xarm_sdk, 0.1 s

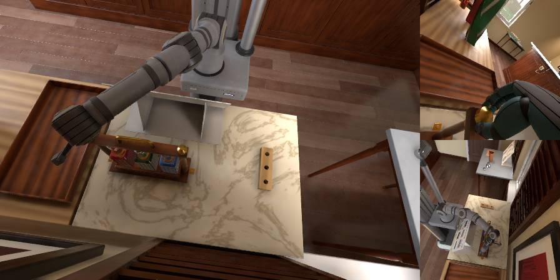R 514 -297 257, 0 0 -100, -58 -81 0, 21, tips 12 21 104, 20 55 105, 5 55 105. Base. Camera 706 44 802, -39 2 -92, -13 99 8
arm.set_servo_cartesian([514.0, -296.6, 257.3, 180.0, 0.1, -35.6])
arm.set_gripper_position(223)
arm.move_thumb(12.2, 21.4, 104.3)
arm.move_index(20.4, 55.0, 105.1)
arm.move_middle(5.2, 55.3, 105.1)
base.move(0.0, 0.0, 0.0)

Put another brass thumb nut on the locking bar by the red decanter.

arm.set_servo_cartesian([514.2, -296.6, 257.2, 180.0, 0.2, -35.0])
arm.set_gripper_position(69)
arm.move_thumb(13.2, 24.4, 104.3)
arm.move_index(20.4, 54.0, 105.0)
arm.move_middle(5.2, 54.3, 105.1)
